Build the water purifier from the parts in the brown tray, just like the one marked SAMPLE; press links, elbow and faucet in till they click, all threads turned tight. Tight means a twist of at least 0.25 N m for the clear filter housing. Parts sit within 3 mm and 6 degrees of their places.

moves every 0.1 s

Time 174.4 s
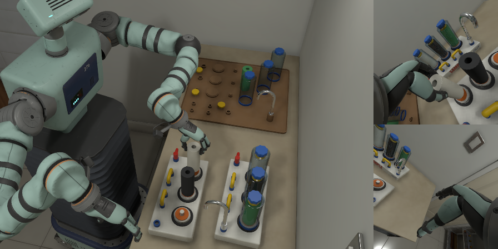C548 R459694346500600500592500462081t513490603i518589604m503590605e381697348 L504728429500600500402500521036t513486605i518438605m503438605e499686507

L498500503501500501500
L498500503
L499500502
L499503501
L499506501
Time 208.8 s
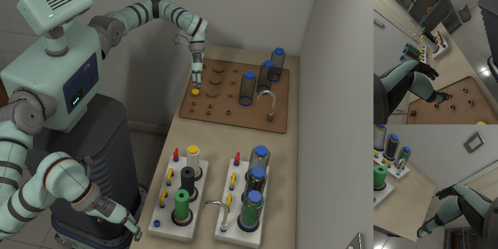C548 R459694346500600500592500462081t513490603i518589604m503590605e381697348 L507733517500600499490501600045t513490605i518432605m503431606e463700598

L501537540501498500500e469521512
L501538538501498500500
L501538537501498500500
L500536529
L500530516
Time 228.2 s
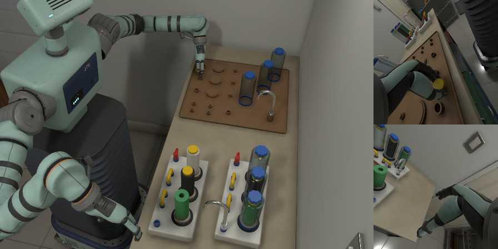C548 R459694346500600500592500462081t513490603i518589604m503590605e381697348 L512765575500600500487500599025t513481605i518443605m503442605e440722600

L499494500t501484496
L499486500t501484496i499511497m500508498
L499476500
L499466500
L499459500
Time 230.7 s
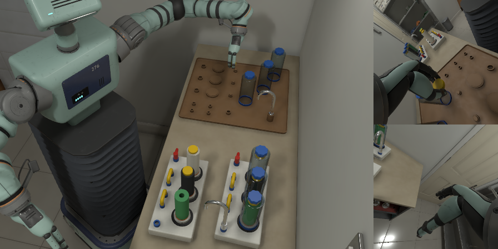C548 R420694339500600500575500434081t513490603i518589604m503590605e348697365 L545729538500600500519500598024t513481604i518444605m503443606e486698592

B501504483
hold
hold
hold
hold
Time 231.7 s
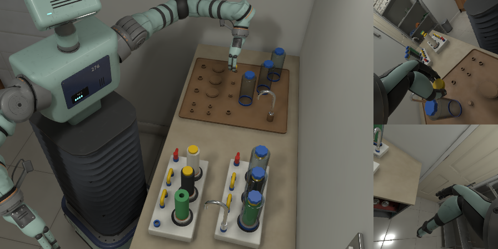C548 R418694339500600500574500433081t513490603i518589604m503590605e345697367 L542722526500600500521500598024t513481604i518444605m503443606e492695589

L483485455499500501500
L482491452
L482495450
L482497450
L482498450
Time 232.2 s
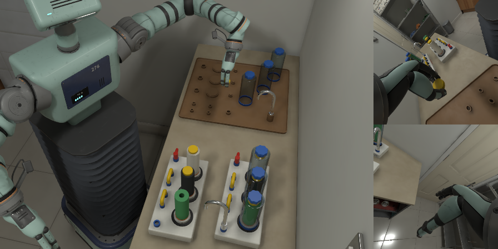C548 R418694339500600500574500433081t513490603i518589604m503590605e345697367 L533719499499600501521500598024t513481604i518444605m503443606e500687583

L482499450498500500500
L482499451e522489475
Re500501500 L482498451e526510469
L482498450498500501500
L482498449
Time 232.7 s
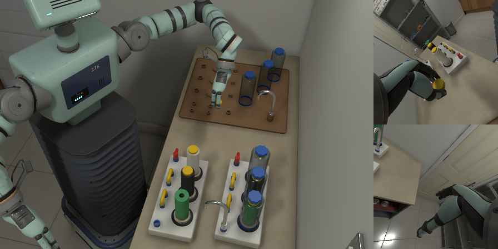C548 R418694338500600500574500433081t513490603i518589604m503590605e345697367 L523719472498600499521501598024t513481604i518444605m503443606e513685567

L482498449t500484496m501508497
L481498450
L481498450
L481498449
L481498449
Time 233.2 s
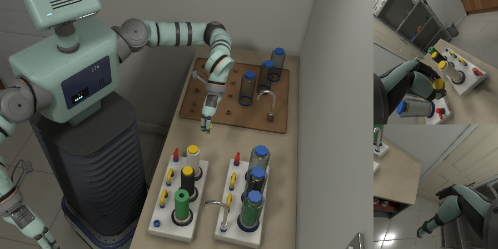C548 R418694338500600500574500433081t513490603i518589604m503590605e345697367 L514719444497600499521501598024t512481604i518444605m503443606e524694540

L482498450498500500500
L482498450
L482498450
L482498450499500500500
L481499451e489506447
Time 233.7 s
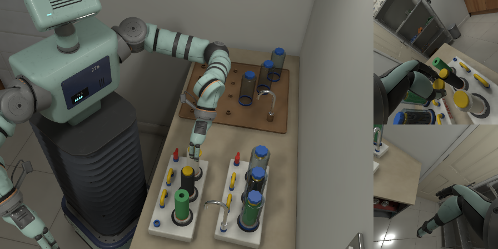C548 R418694338500600500574500433081t513490603i518589604m503590605e345697367 L504719416497600499521502598024t512481604i518444605m503443606e524696512

L481499451e486504449
L482498450498500500500
L482499451
L483501456
L488509470
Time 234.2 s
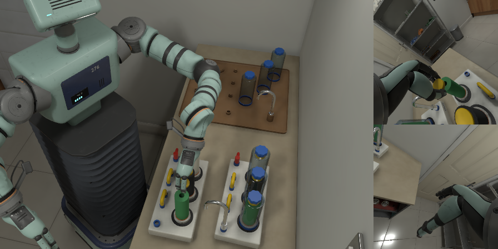C548 R417695338500600500574500433081t513490603i518589604m503590605e345697367 L495720391496600498521503598024t512481604i518444605m503443606e515696486

L494514484
L498510495
hold
hold
hold
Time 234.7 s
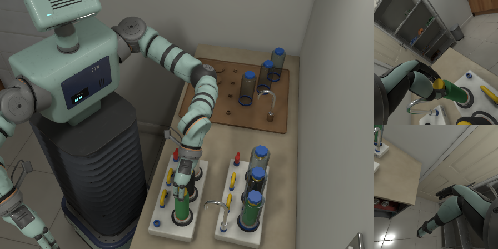C548 R418694338500600500574500433081t513490603i518589604m503590605e345697367 L494724388496600497521504598024t512481604i518444605m503443606e512698482

hold
hold
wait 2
Lt502483496
hold
hold
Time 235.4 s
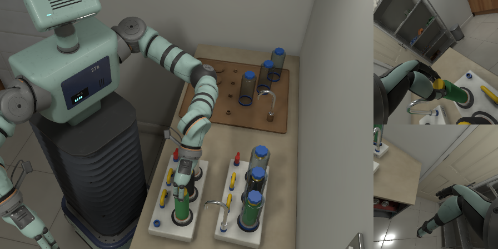C548 R417694338500600500574500433081t513490603i518589604m503590605e345697367 L494724388496600497521504598024t513481604i518444605m503443605e512698482

L500498502
hold
hold
L500499501
L500500501499500500500
L500501502
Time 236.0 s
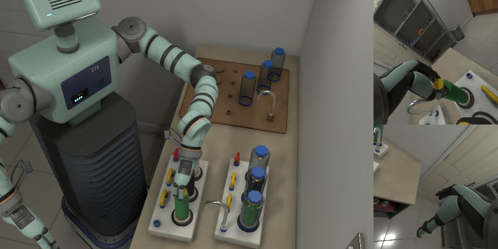C548 R417694338500600500574500433081t513490603i518589604m503590605e345697367 L494725388496600496521504598024t513481604i518444605m503443605e512698482

L500501502
L500502502
L500504502
hold
hold
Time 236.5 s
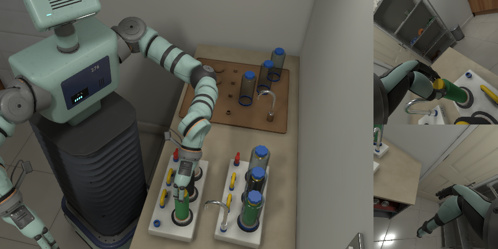C548 R417694338500600500574500433081t513490603i518589604m503590605e345697367 L494726388496600496521504598024t513481604i518444605m503443605e512700483

Lt500487497i499507498m501506498
L500499501t500496499i500502499m500502499
Lt500501500i500499500m500499500
L500498501t500501500i500499500m500499500
L500492502t500501500i500498500m500498500
L500486502501500499500t500502500i500498500m500497500
L500488502502500498500t500505500i500494500m500493500
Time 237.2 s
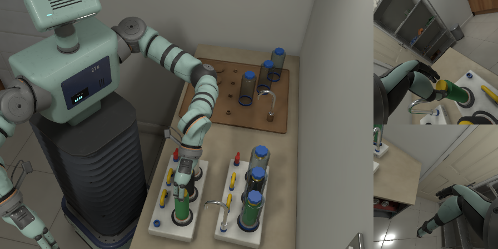C548 R418694338500600500574500433081t513490603i518589604m503590605e345697367 L494723388497600497521503598030t513484604i517441605m503441605e512698482

L500494502503500497500t500504500i500494500
Lt500502500i500495500
L500498502
hold
Lt500493500i500506500m500506500
Lt500487500i500511500m500512500
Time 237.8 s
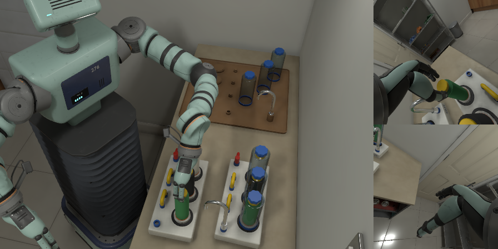C548 R418694338500600500574500433081t513490603i518589604m503590605e345697367 L495722388500600500521500598033t513484605i518438605m503438606e512696481

Lt500487500i500512500m500513500
Lt500493500i500506500m500506500
Lt501489497i500507498m500504498
Lt500499500i500502500m500503500
Lt500498499i500502499m500502499
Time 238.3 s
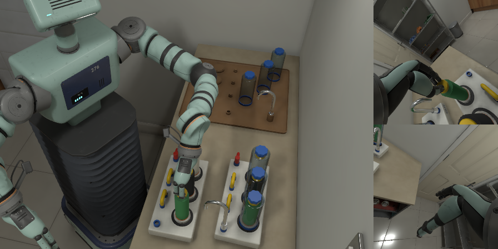C548 R417694338500600500574500433081t513490603i518589604m503590605e345697367 L494722388500600500521500598009t513471604i518449605m503449605e512696481

Lt501484493i499511496m500507497
Lt499501501i500500501m500501500
Lt500495499i500502500m500502500
Lt501491497i500506498m500503499
Lt501500500i500501500m500500501
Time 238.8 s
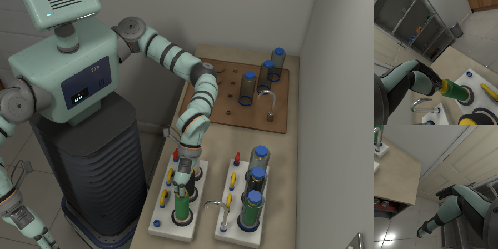C548 R417694338500600500574500433081t513490603i518589604m503590605e345697367 L494722388500600500521500598000t513464602i517454604m503453604e512696481

L500500502t499507503i501496502m500497502
L500504502m500497502
L500508501
L500510501m500499500
L500513502t500503500i500498500
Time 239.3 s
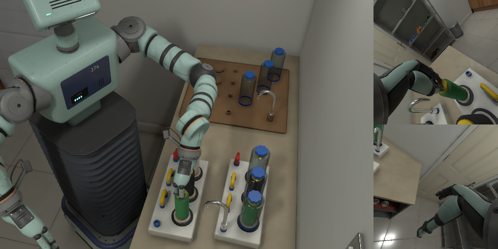C548 R417694339500600500574500433081t513490603i518589604m503590605e345697367 L494725388500600499521501598004t513469604i518452605m503452604e512697481

L500516502m500498501
L501515501t500503500m500498501
L501515501t501504501i500498501m500498501
Lt501499500i500501500m500500501
Lt502491497i499506498m500503499
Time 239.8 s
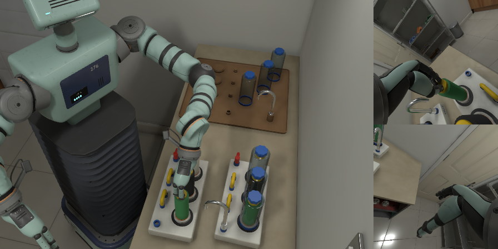C548 R417694339500600500574500433081t513490603i518589604m503590605e345697367 L494725388499600499521501598005t512469603i518451604m503452604e512698481

Lt503483494i499511496m500505498
Lt503482493i499511496m500505498
Lt502488495i500507497
Lt503490496i500506498
Lt503494498i500503499m500500501
Lt502497499i500501500m500498501
Lt502500501i500500501
L502510501t502502502i500498502m500497502
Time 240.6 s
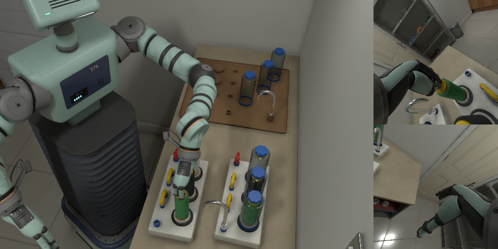C548 R417694339500600500574500433081t513490603i518589604m503590605e345697367 L494726388499600499521501598000t512461600i518457602m503456602e512698481

L502505501t502503502m500497502
L502498502t502504502i500497502m500496502
L502489504t501512503i500489503m500489503
L505483512500498499500t500524503i500478502m500479502
L511485529500495499500t500527502i500476501
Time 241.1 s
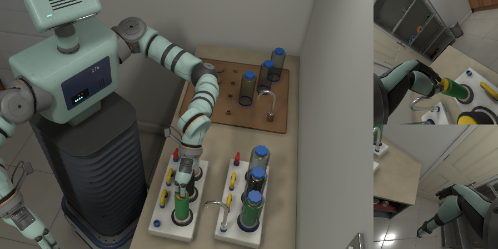C548 R418695338500600501574501433081t513490603i518589604m503590605e345697367 L496722390500600500520500598016t513474605i518445606m503444606e513696483

L517491544500493500500t500520500i500483499m500484499
L522497549500491501500t500511499
L524499549500491501500
L524499549501492500500
L523500549501492500500i500499500
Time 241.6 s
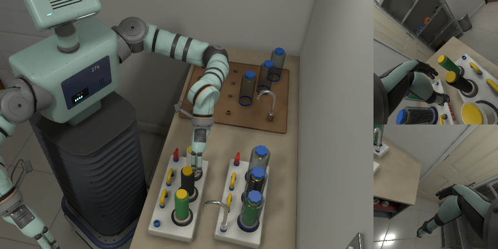C548 R418694338500600500574500433081t513490603i518589604m503590605e345697367 L507720415500600499505501600053t512494604i518428605m503428605e524695508

L522500549501491501500
L522499549501491501500
L523499549501491500500e500496549
L523499549501491500500e496495549
L524499549501492500500
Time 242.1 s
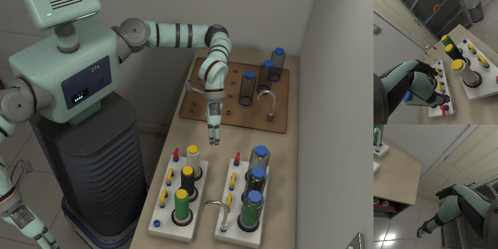C548 R417694338500600500574500433081t513490603i518589604m503590605e345697367 L518720438500600499489501599053t512494604i518427605m503428605e525692536

L524499549501492500500
L523500549500491501500
L522500549500491500500
L522499549501491500500
L523499548501491500500
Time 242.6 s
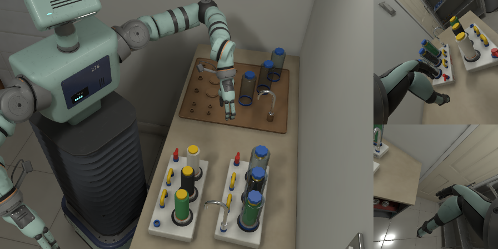C548 R418694339500600500574500433081t513490603i518589604m503590605e345697367 L533720467500600499471501596053t512494604i518427605m503428605e516681563

L522499548501492500500
L522499548501492501500
L522499548500491501500
L521499548500491500500
L522498548501491499500
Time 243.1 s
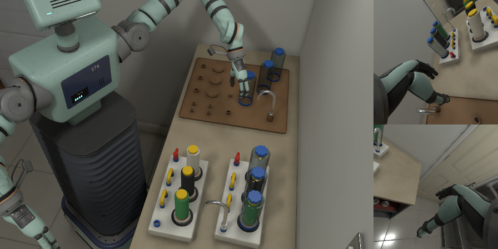C548 R418694339500600500574500433081t513490603i518589604m503590605e345697367 L544721491499600499458500591053t512494604i518427605m503428605e499653573

L523498548501491499500
L522499548500492500500
L522500549500492500500
L521501547501492500500
L517505540501493500500
